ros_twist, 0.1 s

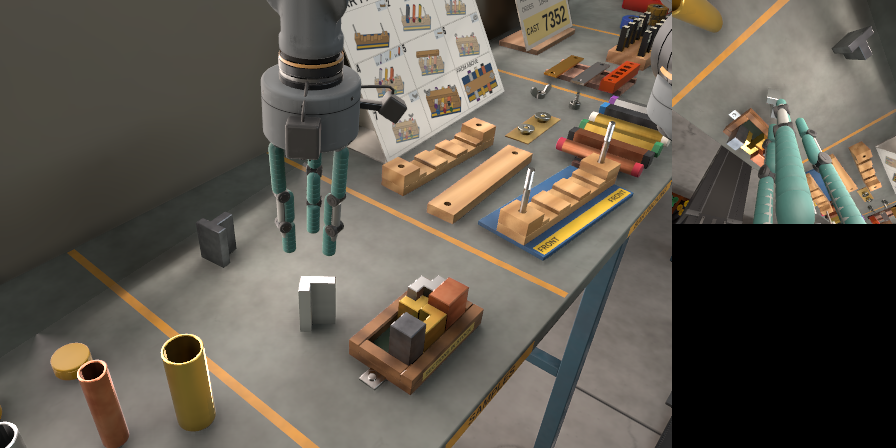R 571 137 129, 3 1 -100, 99 -13 3, 38. Base. Camera 275 632 567, 38 -71 -59, -88 -47 0

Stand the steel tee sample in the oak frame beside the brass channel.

twist: {linear: {x: 0.210, y: -0.037, z: -0.009}, angular: {x: -0.03, y: -0.05, z: 0.70}}
gripper: {position: 0.038}
cmd_vel: {linear: {x: 0.000, y: 0.000}, angular: {z: 0.00}}
